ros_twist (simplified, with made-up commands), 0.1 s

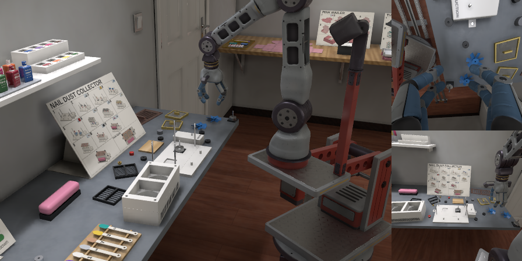R 425 -345 937, -13 -8 -99, 49 -87 1, 48, tips 18 -32 146, 18 32 146, -18 32 146, -18 -32 146. Base. Camera 1489 954 1530, -55 -73 -40, -80 60 0

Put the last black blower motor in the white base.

twist: {linear: {x: -0.243, y: -0.072, z: -0.090}, angular: {x: 0.04, y: -0.02, z: -0.15}}
gripper: {position: 0.049}
thumb: {thumb_x: 0.000, thumb_y: 0.000, thumb_z: 0.000}
index: {index_x: 0.000, index_y: 0.000, index_z: 0.000}
middle: {middle_x: 0.000, middle_y: 0.000, middle_z: 0.000}
ring: {ring_x: 0.000, ring_y: 0.000, ring_z: 0.000}
cmd_vel: {linear: {x: 0.000, y: 0.000}, angular: {z: 0.00}}
